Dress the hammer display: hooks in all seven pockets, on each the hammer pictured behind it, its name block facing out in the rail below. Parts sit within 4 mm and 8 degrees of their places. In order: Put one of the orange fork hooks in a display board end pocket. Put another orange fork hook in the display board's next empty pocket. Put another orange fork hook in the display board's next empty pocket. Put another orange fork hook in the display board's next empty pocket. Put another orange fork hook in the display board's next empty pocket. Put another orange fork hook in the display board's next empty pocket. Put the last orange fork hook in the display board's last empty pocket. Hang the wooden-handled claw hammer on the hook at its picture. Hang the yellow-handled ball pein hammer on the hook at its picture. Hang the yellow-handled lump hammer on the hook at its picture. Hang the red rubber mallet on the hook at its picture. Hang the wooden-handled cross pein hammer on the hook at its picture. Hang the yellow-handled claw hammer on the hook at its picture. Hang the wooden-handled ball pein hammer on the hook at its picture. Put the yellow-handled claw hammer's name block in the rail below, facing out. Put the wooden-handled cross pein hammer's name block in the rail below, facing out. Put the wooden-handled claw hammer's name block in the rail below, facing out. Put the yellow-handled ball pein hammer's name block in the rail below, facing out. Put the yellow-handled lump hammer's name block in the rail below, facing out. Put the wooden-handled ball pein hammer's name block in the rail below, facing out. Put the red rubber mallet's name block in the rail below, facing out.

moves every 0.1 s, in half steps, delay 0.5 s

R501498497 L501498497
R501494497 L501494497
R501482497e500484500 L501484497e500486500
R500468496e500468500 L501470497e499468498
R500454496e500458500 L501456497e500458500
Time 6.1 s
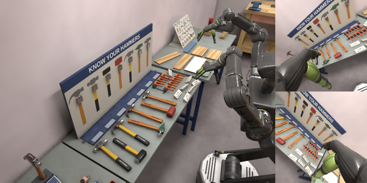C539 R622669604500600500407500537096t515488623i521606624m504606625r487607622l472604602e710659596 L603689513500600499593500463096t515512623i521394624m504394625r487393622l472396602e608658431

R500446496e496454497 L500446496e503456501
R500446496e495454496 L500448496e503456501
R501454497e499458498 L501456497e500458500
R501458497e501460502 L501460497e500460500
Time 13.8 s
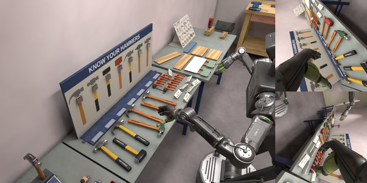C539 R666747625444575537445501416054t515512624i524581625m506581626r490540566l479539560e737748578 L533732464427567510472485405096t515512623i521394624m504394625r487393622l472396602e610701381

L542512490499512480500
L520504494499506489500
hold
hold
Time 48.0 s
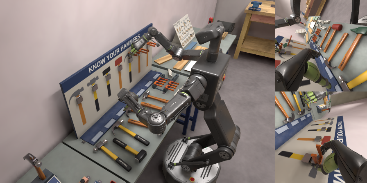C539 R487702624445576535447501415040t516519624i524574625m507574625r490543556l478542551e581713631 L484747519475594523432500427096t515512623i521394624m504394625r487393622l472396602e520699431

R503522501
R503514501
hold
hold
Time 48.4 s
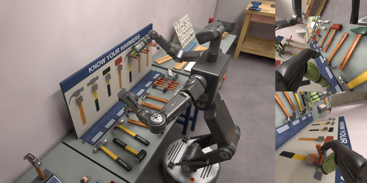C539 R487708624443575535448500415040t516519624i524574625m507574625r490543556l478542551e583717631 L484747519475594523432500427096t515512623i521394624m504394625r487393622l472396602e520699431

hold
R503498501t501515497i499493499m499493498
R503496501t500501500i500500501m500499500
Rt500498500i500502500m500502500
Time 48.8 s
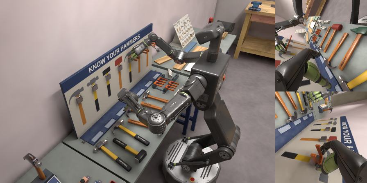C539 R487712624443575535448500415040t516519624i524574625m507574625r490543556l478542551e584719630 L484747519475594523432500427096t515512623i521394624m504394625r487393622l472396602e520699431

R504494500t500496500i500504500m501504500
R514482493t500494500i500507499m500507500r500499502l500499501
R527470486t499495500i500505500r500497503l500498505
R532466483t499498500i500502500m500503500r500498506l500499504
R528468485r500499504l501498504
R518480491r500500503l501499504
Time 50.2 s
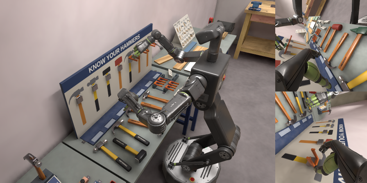C539 R493705620444575535448500415054t515512624i524581626m507582626r490540564l479539559e584718632 L484748519475594523432500427096t515512623i521394624m504394625r487393622l472396602e520699432

R586504534494502492500
R585532537495500491500
R577556536495500491500
R572570535
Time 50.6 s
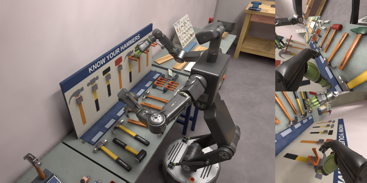C539 R498704622445577534448501415054t515512624i524581626m507582626r490540566l479539559e588718635 L484747519475594523432500427096t515512623i521394624m504394625r487393622l472396602e520699431

R567578533498500496500e580556501
R562582533498500496500e580552494
R559586530e582548489
R556588530500500500500
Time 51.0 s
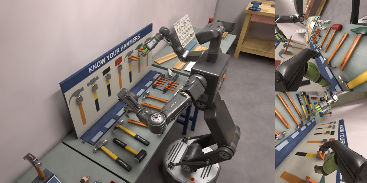C539 R516707630450581531448500415054t515512624i524581626m507582626r490540566l479539559e601724641 L484747519475594523432500427096t515512623i521394624m504394625r487393622l472396602e520699431

R553590529501500502500
R551588528504500503500
R548590527505500504500
R545596526504500507500e575534461
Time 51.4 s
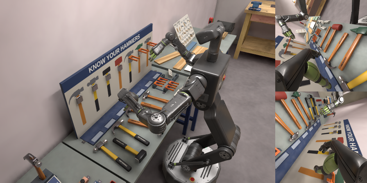C539 R530725637452583530447500415054t515512624i524581626m507582626r490540566l479539559e620735640 L484747519475594523432500427096t515512623i521394624m504394625r487393622l472396602e520699432

R543596523504500507500e566532454
R540596520506500508500
R531590516506500508500
R521582510505502506500
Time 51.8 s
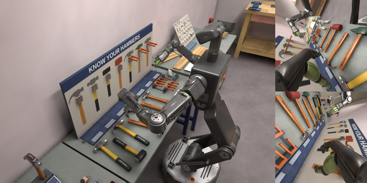C539 R541745643450581531448500415054t515512624i524581626m507582626r490540566l479539559e639743635 L484747519475594523432500427096t515512623i521394624m504394625r487393622l472396602e520699432

R509564504
R504546500
R502522499
R502506499
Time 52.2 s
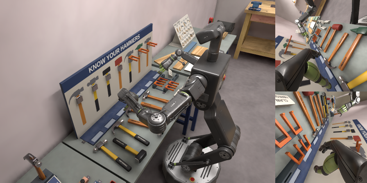C539 R549766648446577533448500415054t515512624i524581626m507582626r490540566l479539559e652749625 L484747519475594523432500427096t515512623i521394624m504394625r487393622l472396602e520699432

hold
hold
hold
hold
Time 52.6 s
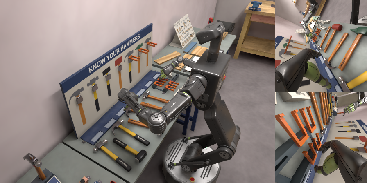C539 R551779649444575535447500415054t515512624i524581626m507582626r490540566l479539559e654751621 L484747519475594523432500427096t515512623i521394624m504394625r487393622l472396602e520699432

R502498499
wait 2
R501510497
R501522497
R503528496
R504526498
R502514499
hold
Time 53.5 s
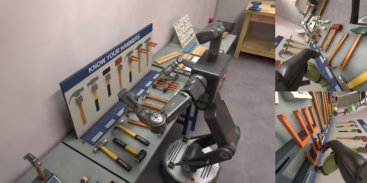C539 R550779649444575535447501415054t515512624i524581626m507582626r490540566l479539559e653752621 L484747519475594523432500427096t515512623i521394624m504394625r487393622l472396602e520699432

hold
Rt500505500i499495500m499495500
hold
Rt500505500i500494500m500495500
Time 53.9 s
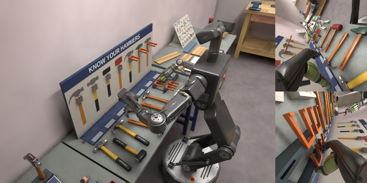C539 R550785648444575535447500415054t515512624i524581626m507582626r490540566l479539559e653753619 L484747519475594523432500427096t515512623i521394624m504394625r487393622l472396602e520699432

Rt500504500i500494500m500495500
Rt500504500i500497500m500495500
Ri500497499m500498499
Rt501515497i499492498m500494497r500501498l500501499
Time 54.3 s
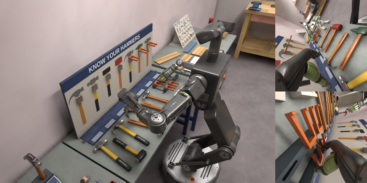C539 R550785648444575535447500415047t515515624i524578626m506578626r490540566l479539559e653753619 L484747519475594523432500427096t515512623i521394624m504394625r487393622l472396602e520699432

Rt502526494i499487497m500489496r500500497l501500497
Rt503529492i498485497m500487496r500500497l501500497
Rt502529492i498484497m499486496r500500497l501500497
Rr500500497
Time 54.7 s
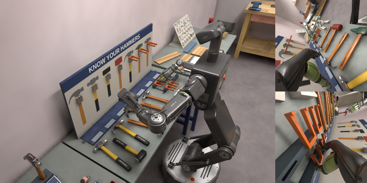C539 R550785648444575535447500415042t515517625i524575625m506575625r490540565l479539559e653753619 L484747519475594523432500427096t515512623i521394624m504394625r487393622l472396602e520699432

Ri499483496r500500497l500500498
Rm500486496r500500497l500500498
R503494501
R502476499r500501498l500501498
R502456499e499496507
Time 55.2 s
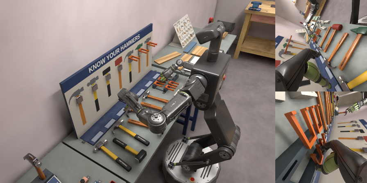C539 R550785648444575535447500415040t515519624i523574626m506574625r490540561l479539555e653753619 L484747519475594523432500427096t515512623i521394624m504394625r487393622l472396602e520699432

R501440497
R496432493t503529492r499501499l500501499
R485424481
R471418466501500502500
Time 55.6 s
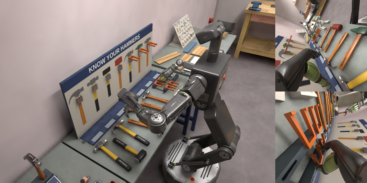C539 R550783648444575535447500415040t515519624i524574625m506574625r491540558l479539553e653752620 L484747519475594523432500427096t515512623i521394624m504394625r487393622l472396602e520699432

R457420452r500501499l500501499
R448420444501500502500e437502513
R445424441e426504509
R441426438499500503500
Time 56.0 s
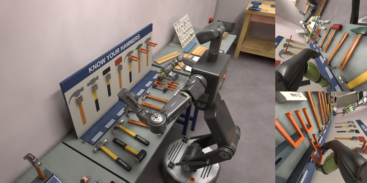C539 R549769646444575535447501415040t515519624i525574625m506574625r490541557l478541552e652750624 L484747519475594523432500427096t515512623i521394624m504394625r487393622l472396602e520699432

R441428438
R441428438501498502500
R440430441
R439430439e396478491
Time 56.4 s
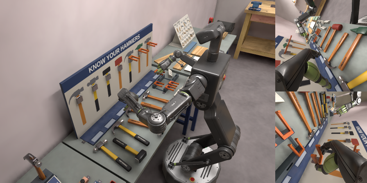C539 R538752635444575536447501415040t515519624i525574625m506574625r490542556l478542551e639750627 L484747519475594523432500427096t515512623i521394624m504394625r487393622l472396602e520699432

R437434440e395474485
R437434440e399466483
R437432443
R434432442498500501500e411442490
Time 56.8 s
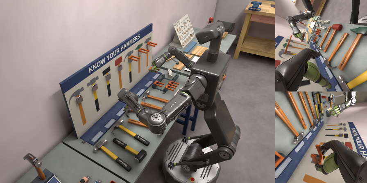C539 R524737622443574536447501415040t515519624i525574625m506574625r490542556l478542551e619747629 L484747519475594523432500427096t515512623i521394624m504394625r487393622l472396602e520699432

R435434444e423422508
R433434445499500498500t504529492i497484496r500501500e432406517
R430436448e438398514
R427438450e438392503
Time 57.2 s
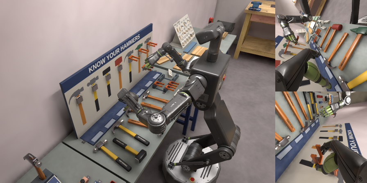C539 R510723609443574536447501415040t515519624i525574625m506574625r490542556l478542551e597739625 L484748519475594523432500427096t515512623i521394624m504394625r487393622l472396602e520699432

R425442456497500499500e443404485
R423446464e443420464
R425464485497498499500
R433486506
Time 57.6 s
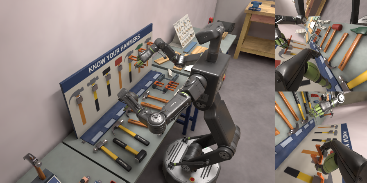C539 R494709596445575537447502415040t516519624i523574625m506574625r490543556l478542551e581720627 L484747519475594523432500427096t515512623i521394624m504394625r487393622l472396602e520699432

R448500520
R463506524
R482504518
R498500505499500503500
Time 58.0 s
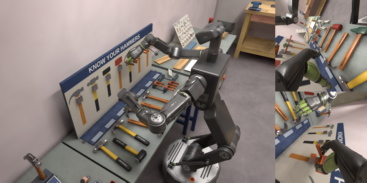C539 R477699589446576536447502416040t516519624i523574625m506574625r490543556l478542551e569702621 L484748519475594523432500427096t515512623i521394624m504394625r487393622l472396602e520699432

hold
hold
hold
Rt501529492m500487497
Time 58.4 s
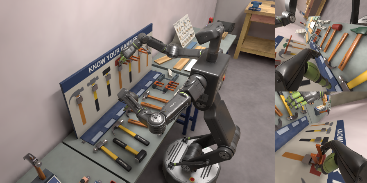C539 R468700593446577535447502415040t516519624i523574625m506574625r490543556l478542551e566698617 L484747519475594523432500427096t515512623i521394624m504394625r487393622l472396602e520699432

R504498503
hold
R505498502
hold
hold
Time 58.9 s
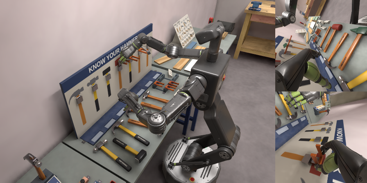C539 R468700592446576535447501415040t516519624i523574625m506574625r490543556l478542551e567699617 L484747519475594523432500427096t515512623i521394624m504394625r487393622l472396602e520699431

hold
R501506502502502504500
R499516503504502507500
R499524503
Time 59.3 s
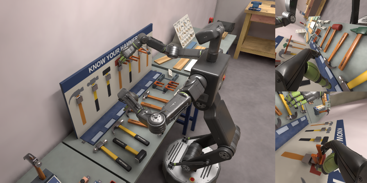C539 R468700593446576535447501415040t515519624i523574625m506574626r490543556l478542551e567699618 L484747519475594523432500427096t515512623i521394624m504394625r487393622l472396602e520699432

R503526501
R504526500
R504526500
R504526500
R504524500
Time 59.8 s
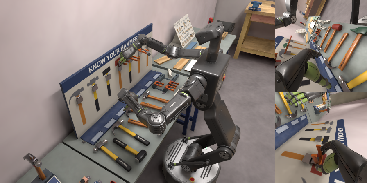C539 R467703593444574537446501416040t515519624i523574625m506574626r490543556l478542551e568702618 L484747519475594523432500427096t515512623i521394624m504394625r487393622l472396602e520699432

R504514500
hold
hold
R503498501t501515497i500492499m500493498
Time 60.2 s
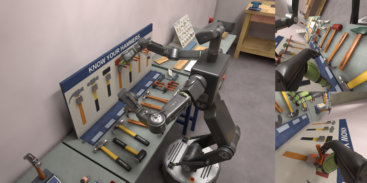C539 R467709593444574537446501416040t515519624i523574625m506574626r490543556l478542551e569706618 L484747519475594523432500427096t515512623i521394624m504394625r487393622l472396602e520699432

R503496501t501500500i501500500m500499500
Rt500498500i500502500m500502500
R504494500t500496500i499504500m500504500
R517482493t500494500i499507500m500507500r500499502l500499501
R527468486r500498504l501497503
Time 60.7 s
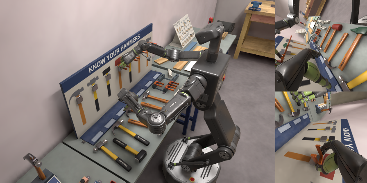C539 R467712593444574537446501416041t515519624i523574625m506574626r490543556l478542551e569708618 L484747519475594523432500427096t515512623i521394624m504394625r487393622l472396602e520699431

R530464484t500498500i501502500m500503500r500499503l500499504
R528468485r500499506l500499503
R518480491t500501500l500501504
Rr500499505l501499504
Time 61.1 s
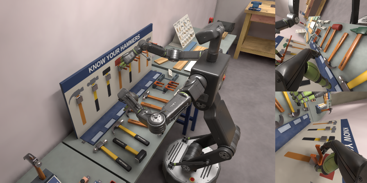C539 R468711592444574537446501416050t515514624i523579626m506579626r490543557l478542551e569707619 L484748519475594523432500427096t515512623i521394624m504394625r487393622l472396602e520699432

Rr500500502l501499504
Rr500500502
R508498503
R524498508499500498500
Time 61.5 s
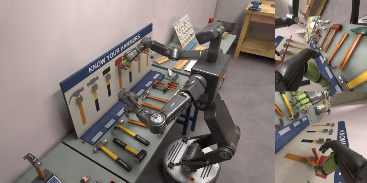C539 R473705589443574537446501416054t515512624i524581626m506582626r490541563l478540555e570706620 L484747519475594523432500427096t515512623i521394624m504394625r487393622l472396602e520699432

R543496518495500496500
R566486527494500492500
R583478534495500491500
R594480537495500491500
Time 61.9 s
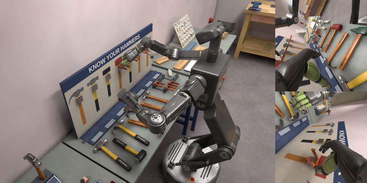C539 R473705589444574537446501416054t515512624i524581626m506582626r490540566l479539559e570706620 L484748519475594523432500427096t515512623i521394624m504394625r487393622l472396602e520699432

R597492540493500490500
R598508541493500490500
R599520543495500491500
R595532541496500493500
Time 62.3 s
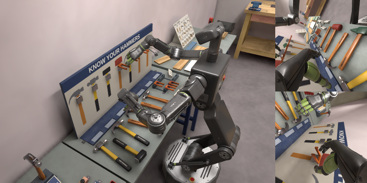C539 R486703594447578534446501416054t515512624i524581626m506582626r490540566l479539559e576708628 L484747519475594523432500427096t515512623i521394624m504394625r487393622l472396602e520699432

R593542540497500495500
R590550539497500495500
R587556538
R582560536
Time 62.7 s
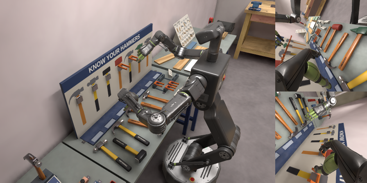C539 R507704603452582531446500416054t515512624i524581626m506582626r490540566l479539559e589713638 L484747519475594523432500427096t515512623i521394624m504394625r487393622l472396602e520699432

R580564537499500498500
R579566535
R577568535500500500500
R576570533501500502500e625514489
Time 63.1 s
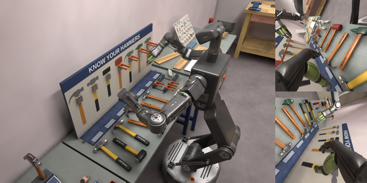C539 R526715611454584530446500416054t515512624i524581626m506582626r490540566l479539559e608722645 L484747519475594523432500427096t515512623i521394624m504394625r487393622l472396602e520699432

R573574532502500504500
R572576530502500504500
R570576531505500504500
R565576529505500504500e611452479
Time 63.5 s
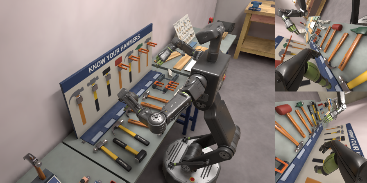C539 R543729619454584529446500416054t515512624i524581626m506582626r490540566l479539559e634727647 L484747519475594523432500427096t515512623i521394624m504394625r487393622l472396602e520699432

R561578527505500506500
R559580523504500507500
R559586523505500509500
R551588521506502508500
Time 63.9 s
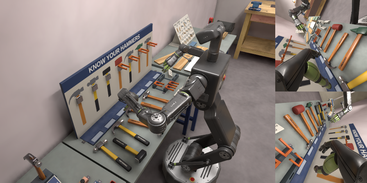C539 R558746626451582531447500415054t515512624i524581626m506582626r490540566l479539559e663725643 L484747519475594523432500427096t515512623i521394624m504394625r487393622l472396602e520699432

R537584515505502506500
R519568506504500503500
R507550501
R502528499
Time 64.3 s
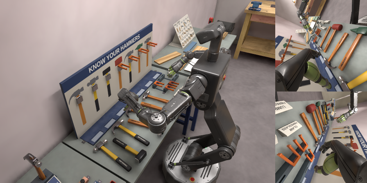C539 R570763632446578533447499415054t515512624i524581626m506582626r490540566l479539559e681718636 L484747519475594523432500427096t515512623i521394624m504394625r487393622l472396602e520699432

hold
hold
hold
hold
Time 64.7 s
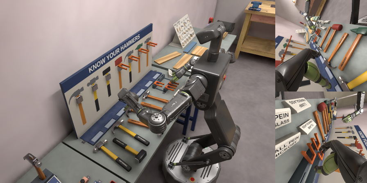C539 R575778634444575535447500415054t515512624i524581626m506582626r490540566l479539559e684723629 L484747519475594523432500427096t515512623i521394624m504394625r487393622l472396602e520699432

hold
R500498500
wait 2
R499512498
R500524496500498500500
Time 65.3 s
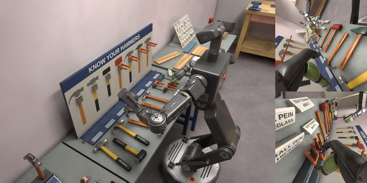C539 R574779634444575535447500415054t515512624i524581626m506582626r490540566l479539559e684724629 L484747519475594523432500427096t515512623i521394624m504394625r487393622l472396602e520699432

R500526496
R501524497
R502514499
hold
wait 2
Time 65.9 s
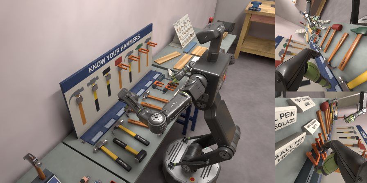C539 R574783633444575535447500415054t515512624i524581626m506582626r490540566l479539559e683726628 L484747519475594523432500427096t515512623i521394624m504394625r487393622l472396602e520699432

Rt500505500i500495500m500495500
hold
Rt500505500i500495500m500494500
Rt500504500i500494500m500494500
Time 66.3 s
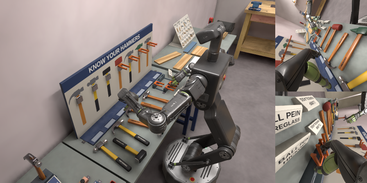C539 R574785633444575535447500415054t515512624i524581626m506582626r490540566l479539559e683727627 L484747519475594523432500427096t515512623i521394624m504394625r487393622l472396602e520699432

Rt500504500i500499500m500494500
Rt501506499i499497499m500497499
Rt501517497i499492498m500493497r500500497l500501498
Rt502527493i499486497m500488495l501500497
Rt502528492i499486497m500486495r500500497l501500497
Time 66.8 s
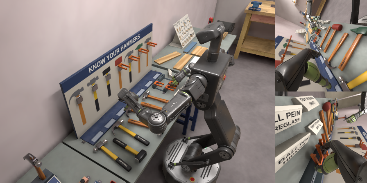C539 R574785633444575535447500415044t515517625i524576626m506576626r490540566l479539559e683727627 L484747519475594523432500427096t515512623i521394624m504394625r487393622l472396602e520699432

Rt503529492i498484497m500485496r500500497l501500497
hold
Rr500500497l500500498
Rm499485495r500500497l500500498
R500488500
